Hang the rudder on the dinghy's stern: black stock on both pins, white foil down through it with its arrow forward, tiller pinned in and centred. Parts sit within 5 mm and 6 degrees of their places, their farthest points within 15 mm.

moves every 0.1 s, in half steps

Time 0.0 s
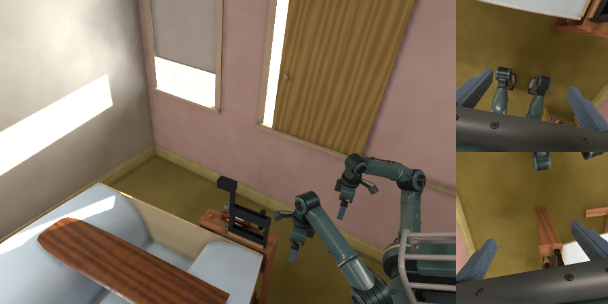C536 R617728475500600500460500408110e684702490 L565732430501600501539499592110e600703368

hold
R500498500 L500498500
R500492500e500492500 L500492500e500492500
R500484500e500484500 L500484500e500482500
R500476500e500476500 L500476500e500474500
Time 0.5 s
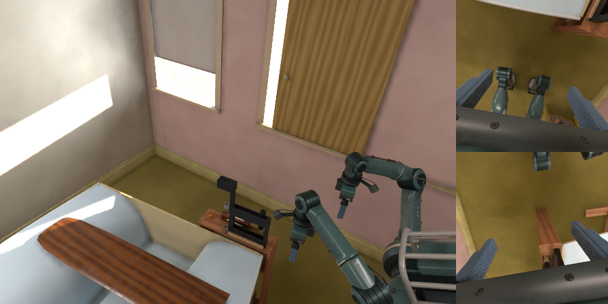C536 R617727475500600500460500408110e684701490 L565730430501600501539499592110e600701368

R500470500e500468500 L500470500e500468500
R500462500e500462500 L500462500e500462500
R500456500e500458500 L500456500e499460502
R500450500e497456496 L500450500e500460504
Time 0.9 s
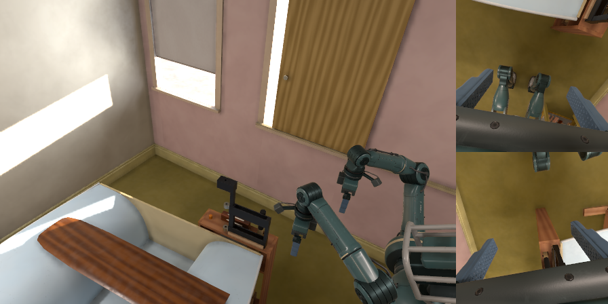C536 R617718475500600500460500408110e684693490 L565722430501600501539499592110e600694368

R500450500e497456496 L500450500e499462506
R500456500e499458497 L500456500e501462503
R500462500e500460500 L500462500e500460500
R500462500e500460500 L500462500e500460500
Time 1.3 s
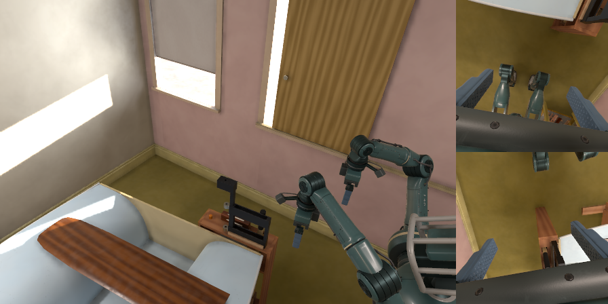C536 R617708475500600500460500408110e684683489 L565712430501600500539499592110e600685369

R500462500e499462502 L500462500e499460497
R500460500e500460500 L500460500e500460500
R500462500e500460500 L500462500e500460500
R500460500e500460500 L500460500e499460502
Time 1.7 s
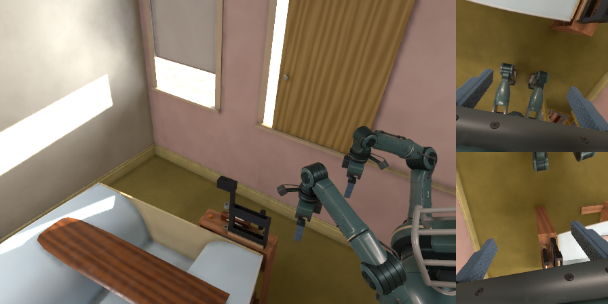C536 R617700475500600500460500408110e684674490 L565704430501600501539499592110e600676369

R500460500e500460500 L500460500e500460500
R500462500e500460500 L500460500e500460500
R500462500e502460501 L500462500e500460500
R500458500e500460500 L500458500e500460500
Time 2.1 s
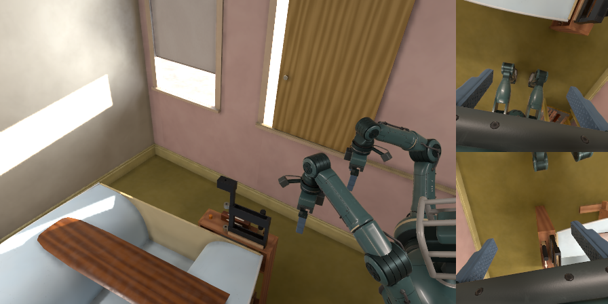C536 R617691475500600500460500408110e684666490 L565694430501600501539499592110e600667369

R500458500e500460500 L500460500e500460500
R500462500e500460500 L500462500e500460500
R500464500e502462501 L500462500e500460500
R500460500e500460500 L500458500e500460500
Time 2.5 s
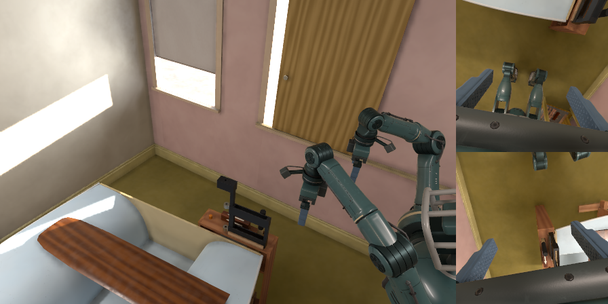C536 R617682475500600500460500408110e684657490 L565686430501600500539499592110e600659369

R500460500e500460500 L500460500e500460500
R500462500e500460500 L500464500e498460499
R500462500e500460500 L500462500e500460500
R500458500e500460500 L500458500e500460500
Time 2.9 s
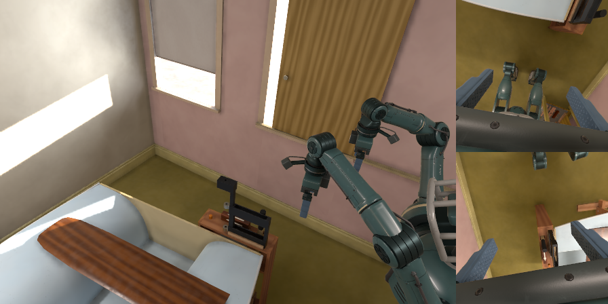C536 R617674475500600500460500408110e684648489 L565678430501600501539499592110e600650369

R500458500e500460500 L500458500e500460500
R500460500e500460500 L498462499e500460500
R500464500e501462503 L498464499e500460500
R500462500e499462502 L500462500e500460500
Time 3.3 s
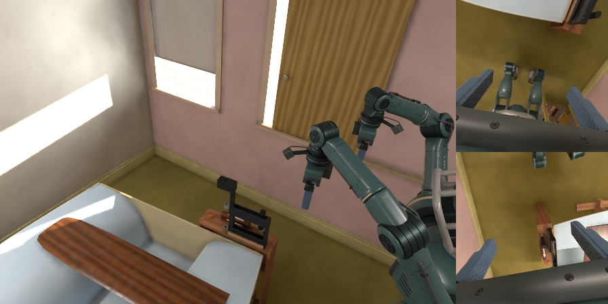C536 R617664475500600500460500408110e684639490 L565668430501600500539499592110e600641369

R500460500e500460500 L502458501e500460500
R500460500e500458500 L500458500e500460500
R500460500e500458500 L500460500e500458500
R500462500e502460501 L500464500e499458497
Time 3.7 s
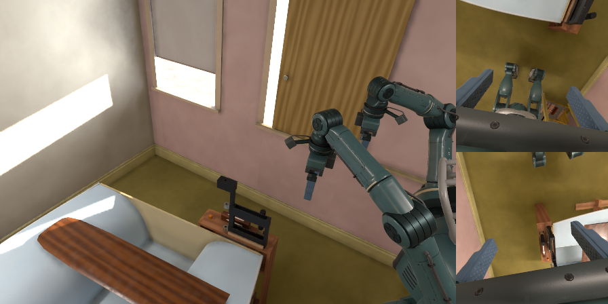C536 R617655475500600500460500408110e684630490 L565659430501600501539499592110e600632369

R500466500e503462504 L500466500e500458496
R500474500e503466504 L500472500e499460493
R500482500e501476503 L500482500e500472496
R500488500e500488500 L500490500e500488500
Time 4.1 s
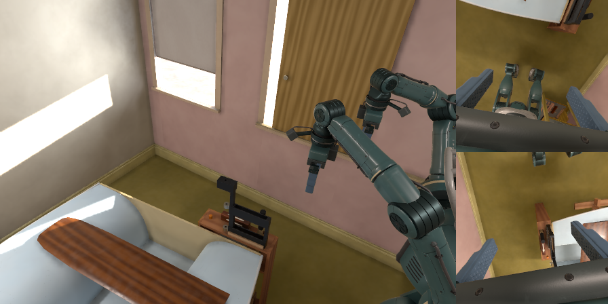C536 R617650475500600500460500408110e684623490 L565653430500600501539499592110e600624368

L500496500
R500498500
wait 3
B500499501
B500497502
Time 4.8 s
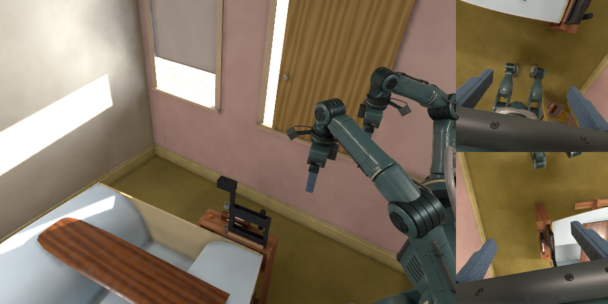C536 R617649475500600500461500408110e684623490 L565653430501600501539499592110e600624368

B500495504
B500494505
B500493506
B501491507
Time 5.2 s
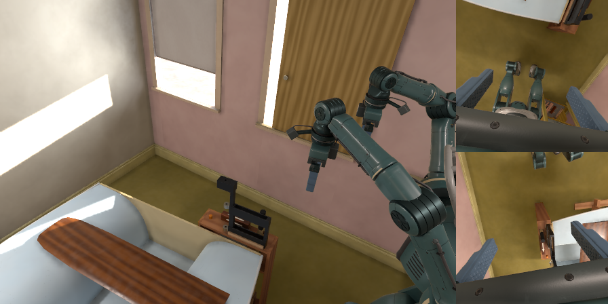C536 R617649477500600500462500408110e684623493 L566653430501600501538499592110e601624369

B501489509
B501487511
B500486512
B500485512
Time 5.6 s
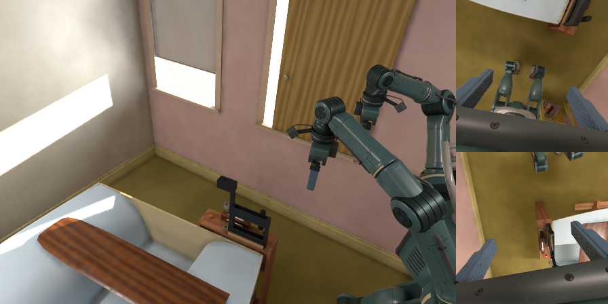C536 R616649480500600500464500407110e682623498 L566653432501600501535499593110e603624372

B501484514
B501482515
B501480516
B501479517
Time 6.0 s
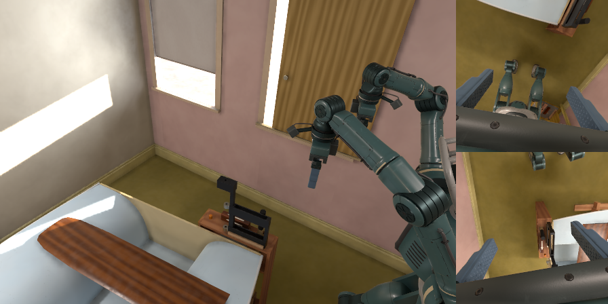C536 R614649485500600500469500405110e680623506 L567653435501600501531499595110e607624377

B501478519
B501476520
B501475521
B501474521
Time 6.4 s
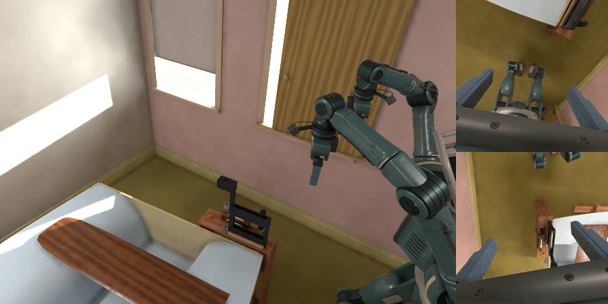C536 R612649491500600500475500403110e676623516 L568653438500600501525499597110e611624383

B502472522
B502471524
B502470525
B501470526
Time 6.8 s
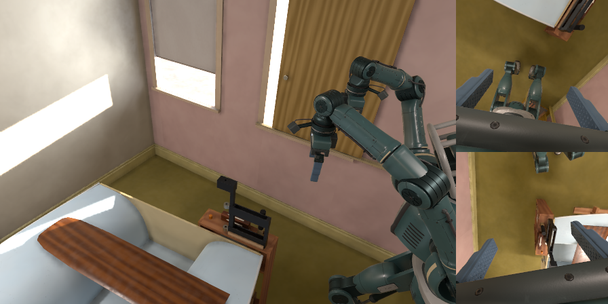C536 R608649499500600500482500402110e671623528 L568653443500600501518499598110e615624390

B501469526
B502467527
B502466528
B502465529
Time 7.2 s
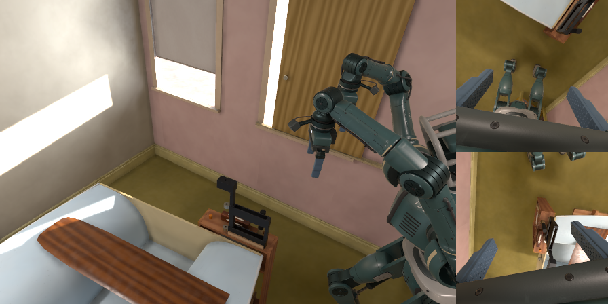C536 R604649507500600500490500400110e664623541 L568653447500600501510499600110e620624399

B502465529
B502464530
B502463531
B503462531
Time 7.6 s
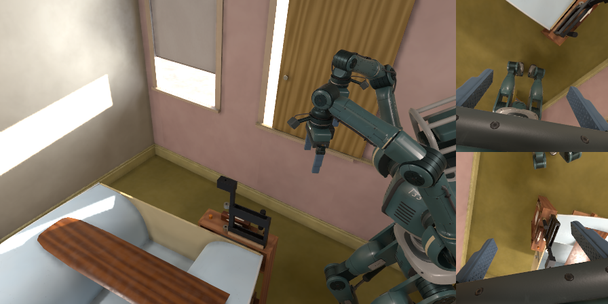C536 R598649515500600500499500400110e654623555 L568653453500600501500499600110e624624409

B503462531
B502461532
B502461533
B502461533
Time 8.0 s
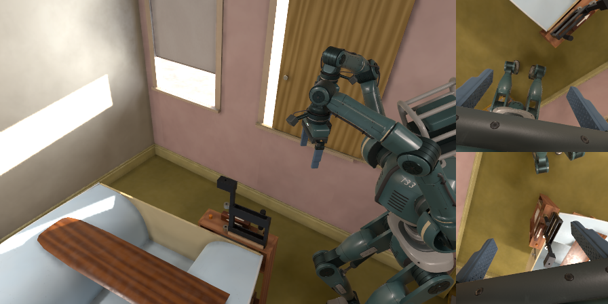C536 R592649522500600500508500400110e643623569 L568653458500600501492499600110e627624421

B503460533
B503459533
B503460533
B502460534
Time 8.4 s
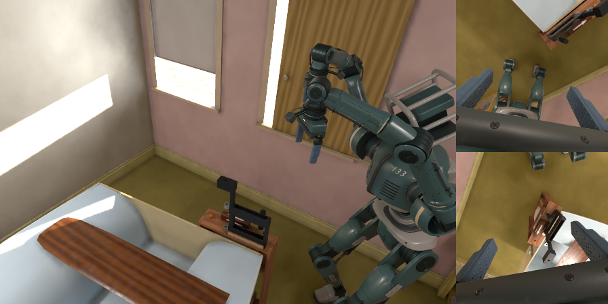C536 R583649532500600500519500402110e630623582 L566653465500600501481499598110e629624433

B502459534
B502459534
B503459534
B503460533
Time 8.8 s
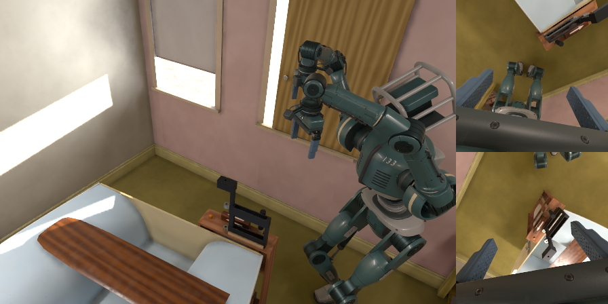C536 R574649539500600500529500404110e616623594 L564653470500600501470499595110e630624446

B503460533
B502460533
B502460533
B502461533
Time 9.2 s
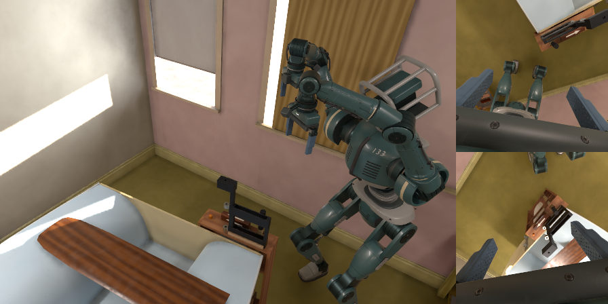C536 R564649545500600500539500408110e600623604 L562653476500600501461499592110e630624458

B503461533
B503461532
B502462531
B502463531
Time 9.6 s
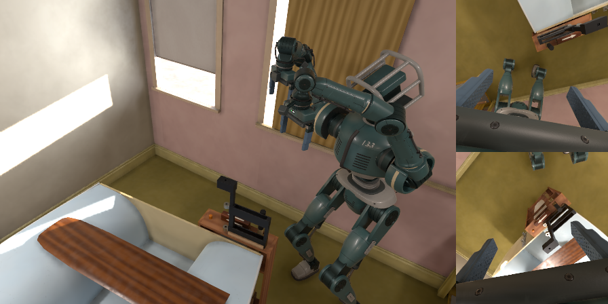C536 R556649549500600500547500412110e584623612 L559653480500600501453499588110e628624470

B502463530
B502464530
B502465529
B502466528
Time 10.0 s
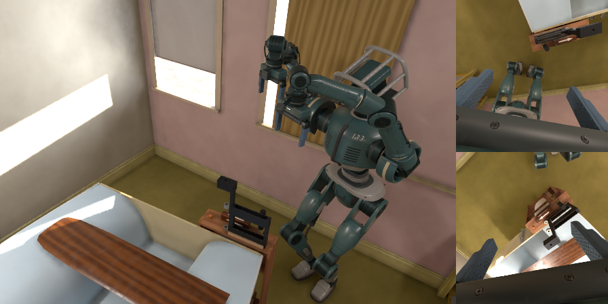C536 R546649553500600500555500416110e569623618 L556653485500600501445499583110e626624481

B502466528
B502467527
B502468526
B502470525
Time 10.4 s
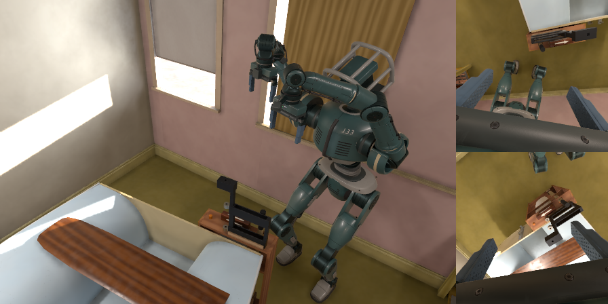C536 R536649556500600500563500422110e555623623 L552653489500600501437499578110e623624490

B502471525
B501472524
B501473523
B501474522
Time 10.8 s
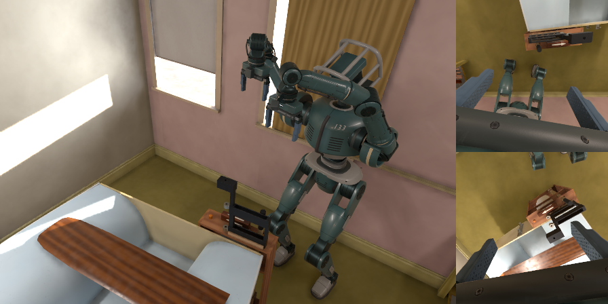C536 R528649558500600500568500427110e542623625 L549653492500600501432499573110e619624499

B501475520
B501476519
B501478518
B501480517
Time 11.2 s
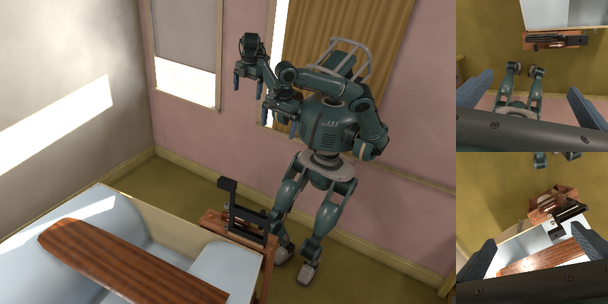C536 R521649559500600500572500431110e531623627 L546653494500600501427499569110e616624505

B501481516
B501482515
B501483514
B501485512
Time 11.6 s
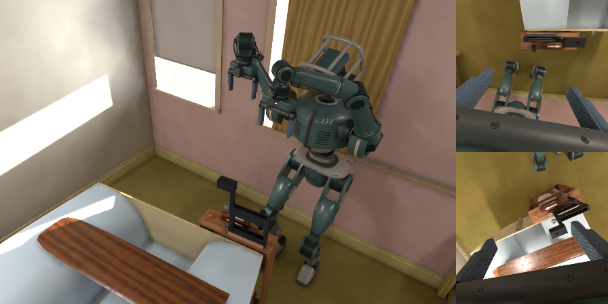C536 R516649559500600500576500434110e523623628 L544653496500600501424499565110e613624510

B501486511
B500488510
B500490509
B500492507
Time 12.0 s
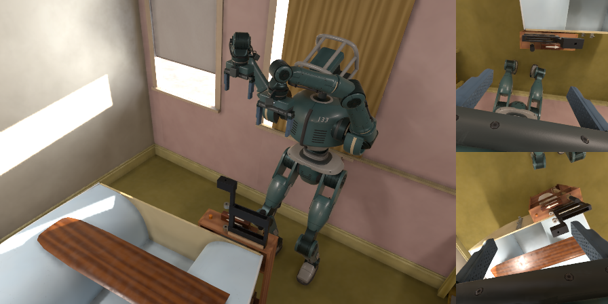C536 R513649559500600500578500437110e517623628 L543653497500600501422499563110e611624513

B500493506
B500494505
B501496503
B501497502
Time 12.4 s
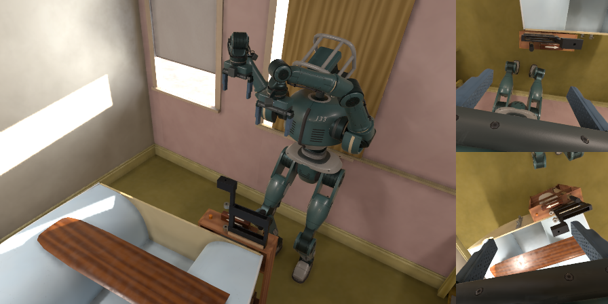C536 R511649559500600500578500438110e514623628 L542653498500600501421499562110e610624515

hold
hold
hold
hold
